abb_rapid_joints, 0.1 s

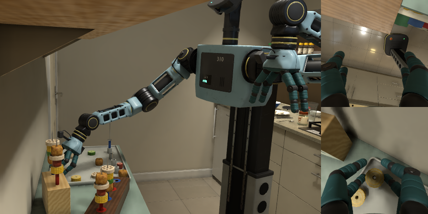R joints 36 26 -36 57 43 -41 85, 668 -254 66, 62 17 -77, 27 -96 0, 26, tips 19 -22 131, 19 20 130, -19 25 131, -19 -25 132. L joints 86 110 -57 125 -71 113 -70, 272 434 427, 0 0 -100, 0 -100 0, 112, tips 19 66 131, 19 -66 131, -19 -66 131, -19 66 131. Torso joints 873. Base. Camera 937 972 548, -50 -85 -18, -86 50 4
T_ROB_R: MoveAbsJ [35.7,25.5,-35.8,57.5,42.6,-40.5,84.8], vmax, fine, tool0;
T_ROB_R: g_MoveTo 25.6;
T_ROB_R: Set_thumb [18.6,-21.8,130.5];
T_ROB_R: Set_index [18.6,20.0,130.3];
T_ROB_R: Set_middle [-18.6,25.4,131.4];
T_ROB_R: Set_ring [-18.6,-25.0,131.9];
T_ROB_L: MoveAbsJ [85.9,110.1,-56.7,125.4,-70.6,112.7,-70.4], vmax, fine, tool0;
T_ROB_L: g_MoveTo 111.7;
T_ROB_L: Set_thumb [18.6,66.1,131.0];
T_ROB_L: Set_index [18.6,-66.1,131.0];
T_ROB_L: Set_middle [-18.6,-66.1,131.0];
T_ROB_L: Set_ring [-18.6,66.1,131.0];
Set_torso [873.3];
Set_base [0.0,0.0,0.0];

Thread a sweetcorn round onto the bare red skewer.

T_ROB_R: MoveAbsJ [31.6,30.6,-36.5,74.9,42.2,-48.2,88.3], vmax, fine, tool0;
T_ROB_R: g_MoveTo 29.8;
T_ROB_R: Set_thumb [18.6,-23.0,130.8];
T_ROB_R: Set_index [18.6,22.7,130.7];
T_ROB_R: Set_middle [-18.6,20.8,130.4];
T_ROB_R: Set_ring [-18.6,-22.9,131.8];
